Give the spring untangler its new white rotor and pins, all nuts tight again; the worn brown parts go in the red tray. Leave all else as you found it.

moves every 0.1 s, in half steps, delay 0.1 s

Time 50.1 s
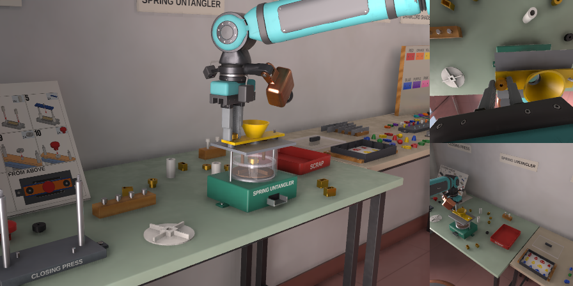C514 R511567521500600500561500579024

hold
hold
R502498500500544500510
R502498500500588500507
R502498500500626500500
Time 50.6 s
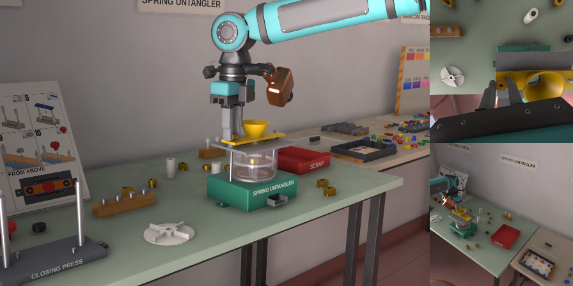C514 R511567521500600500562500579027

R502498499500644500500
R502498499500648500500
R502498499500650500500
R502498499500650500500
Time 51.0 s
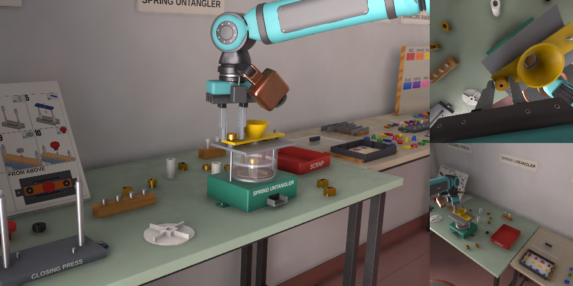C514 R511567521500600500597500522031

R502498499500650500500
R502498500500650502500
R502498500500650502500
R502498500500652502500
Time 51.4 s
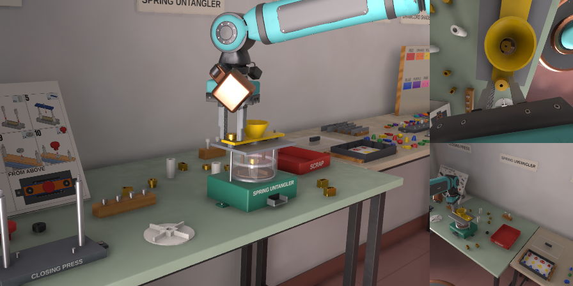C514 R511567521501600500590499456031

R502496499500652500500
R502496499500652500500
R502496499502650500500
R502498499502650500500
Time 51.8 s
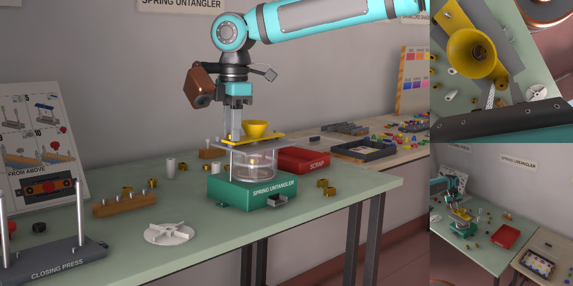C514 R511567521500600500533500405031

R502498499502650500500
R502498500500650500500
R500498500500650500500
R500498500500650500500
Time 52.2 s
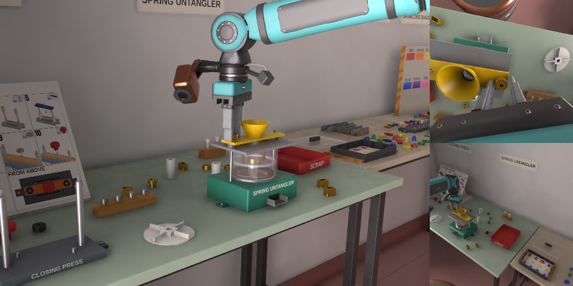C514 R511567521500600500448500414031

R502498499502650500500
R502498499502650500500
R502498499502650500500
R502498499500650500500
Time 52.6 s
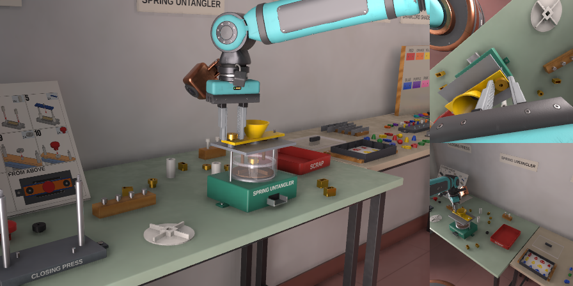C514 R511567521500600500406500466031

R502498500500652500500
R502498500500652500500
R502498500500644500500
R502496499500606500500
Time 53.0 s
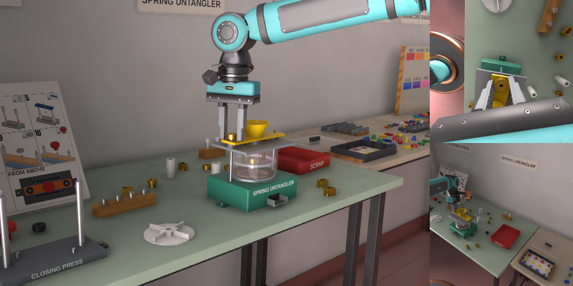C514 R511567521500600500409500542031

R502496499500558500487
R502496499500486500500
R500496500500424500500
R500496500500380500500
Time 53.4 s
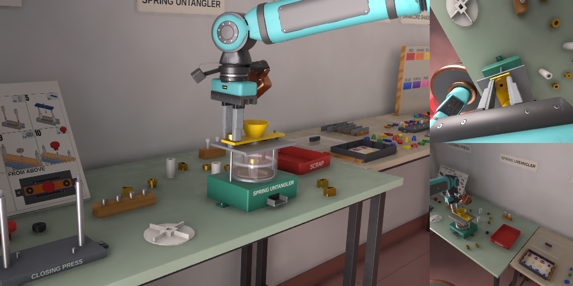C514 R511567521500600500442500582024

R500496500500360500493
R502496500500352500500
R502496500500350500500
R502496499500350500500
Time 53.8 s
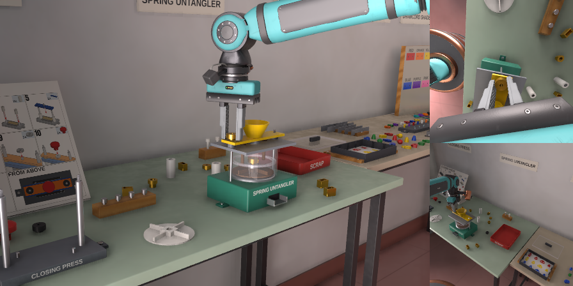C514 R511567521500600500405500531024

R502496499500350500500
R502496499500350500500
R502498499500348500500
R502498499500348500500
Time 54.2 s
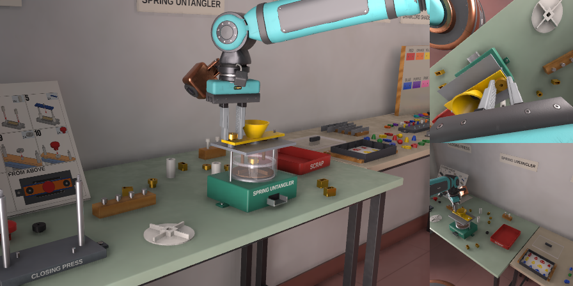C514 R511567521500600500411500455024

R502498499500350500500
R502498500500350500500
R502498500500350500500
R502498500500350500500
